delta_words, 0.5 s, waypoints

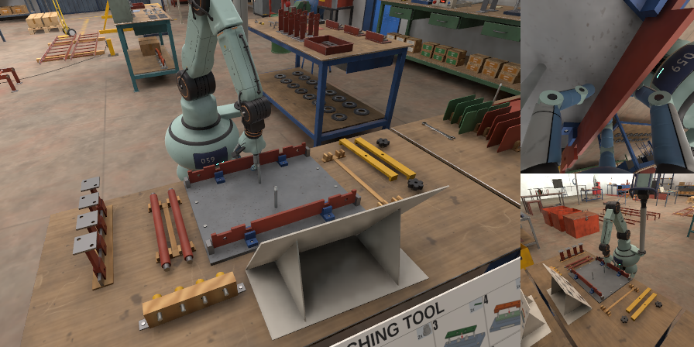R -62 625 948, -13 95 29, -35 -32 88, 43, tips 0 -29 146, 26 15 147, -26 15 146. Base. Camera 676, -2 58 81, 100 4 0

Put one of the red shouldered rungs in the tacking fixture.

R up 60 open 1t500501500i500500500m500500500
